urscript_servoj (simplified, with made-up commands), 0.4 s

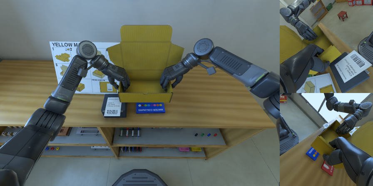R joints 79 41 -75 79 117 -77 -68, 493 -145 141, -1 8 -100, -19 98 8, 3, tips 16 42 122, 21 61 125, 4 58 124, -12 55 119, -28 58 109. L joints 54 20 -29 83 80 -100 -54, 488 94 141, -1 -6 -100, 12 99 -6, 3, tips 16 -42 121, 21 -61 125, 5 -59 123, -12 -58 121, -28 -59 109. Torso joints 303. Base. Head 0 47. Camera 89 -1 571, 66 0 -75, 0 -100 0
right: servoj([1.3802, 0.7123, -1.3125, 1.3814, 2.0427, -1.3396, -1.1825])
right: rq_move(248)
right: set_thumb([0.016, 0.042, 0.122])
right: set_index([0.021, 0.061, 0.125])
right: set_middle([0.004, 0.058, 0.124])
right: set_ring([-0.012, 0.055, 0.119])
right: set_little([-0.028, 0.058, 0.109])
left: servoj([0.9445, 0.3514, -0.5102, 1.4566, 1.3905, -1.7532, -0.9422])
left: rq_move(247)
left: set_thumb([0.016, -0.042, 0.121])
left: set_index([0.021, -0.061, 0.125])
left: set_middle([0.005, -0.059, 0.123])
left: set_ring([-0.012, -0.058, 0.121])
left: set_little([-0.028, -0.059, 0.109])
set_torso([0.303])
set_base([0.000, 0.000, 0.0000])
set_head([-0.0003, 0.8196])

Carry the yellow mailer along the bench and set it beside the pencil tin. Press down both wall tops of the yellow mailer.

right: servoj([1.3808, 0.7163, -1.3110, 1.3822, 2.0433, -1.3423, -1.1851])
right: rq_move(255)
right: set_thumb([0.017, 0.068, 0.107])
right: set_index([0.019, 0.032, 0.110])
right: set_middle([0.005, 0.047, 0.119])
right: set_ring([-0.012, 0.051, 0.117])
left: servoj([0.9432, 0.3541, -0.5073, 1.4599, 1.3906, -1.7540, -0.9410])
left: rq_move(255)
left: set_thumb([0.017, -0.068, 0.108])
left: set_index([0.020, -0.039, 0.116])
left: set_middle([0.005, -0.045, 0.115])
left: set_ring([-0.011, -0.054, 0.119])
set_base([0.016, -0.103, -0.0007])
